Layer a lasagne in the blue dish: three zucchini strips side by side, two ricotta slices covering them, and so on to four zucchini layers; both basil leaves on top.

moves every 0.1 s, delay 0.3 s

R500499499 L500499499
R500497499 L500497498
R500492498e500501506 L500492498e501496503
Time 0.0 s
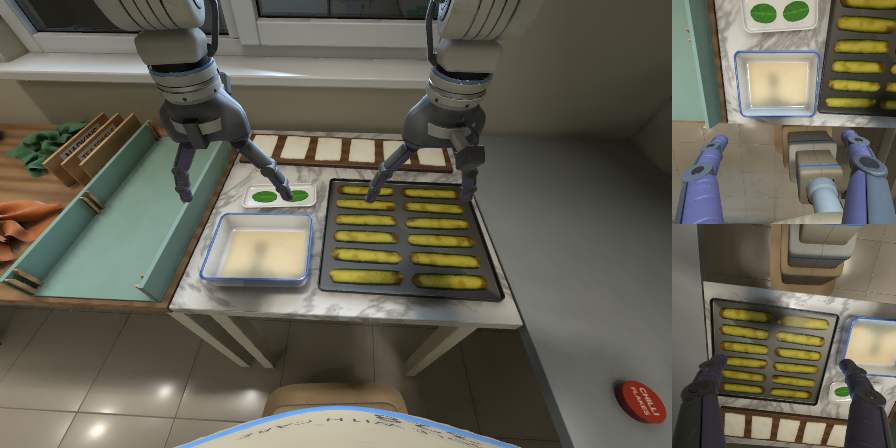C551 R534570322500600500400500498126t500426646i500574647e577489289 L465567320500600500600500502126t500575646i500426647e423487284 E499551

R500484498e502497509 L500485498e500491504
R500479499e501492508 L500479499e501485504
R500475499e499488506 L500475499e502482502
R500471498e498485504 L500471499e503480501
R500475498e498485503 L500474498e502481501
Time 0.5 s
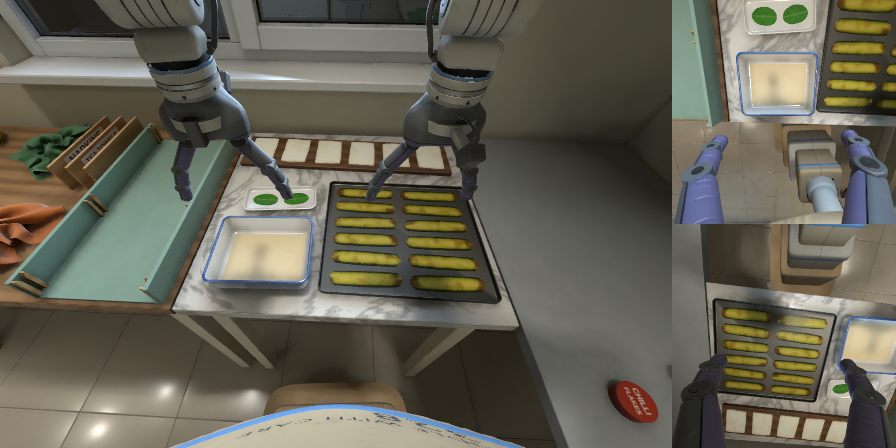C551 R534569323500600500400500498126t500426646i500574647e578492292 L465567320500600500600500503126t500575646i500426647e423488285 E499551

R500479499e498484502 L500478498e502483502
R500479499e498482501 L500479499e502483502
R500479498e498481500 L500479499e502483502
R500479498e498481500 L500479499e502483502
R500479498e498481500 L500480498e502483502
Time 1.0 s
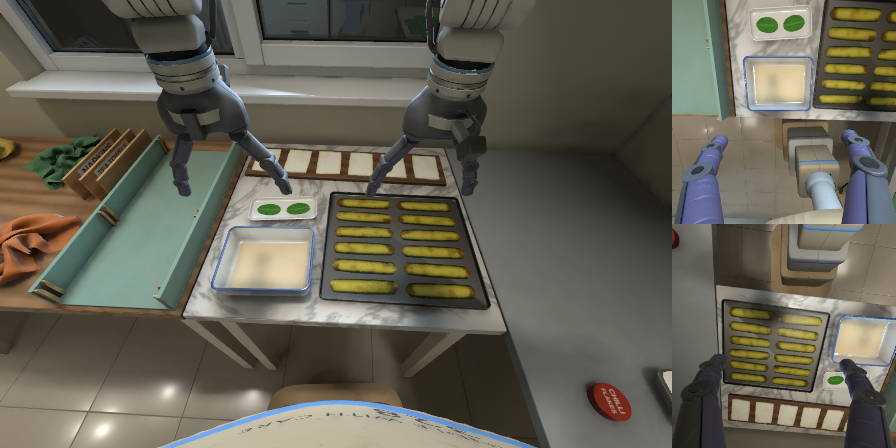C551 R534568324500600500400500498126t500426646i500574647e578494294 L464565321500600500600500503126t500575646i500426647e423489286 E499551

R500478499e498480500 L500479498e502483502
R500480499e498481501 L500480498e501484503
R500479499e498481501 L500478499e501483503
R500479498e499481501 L500479499e501483503
R500483498e499483502 L500483499e500486505
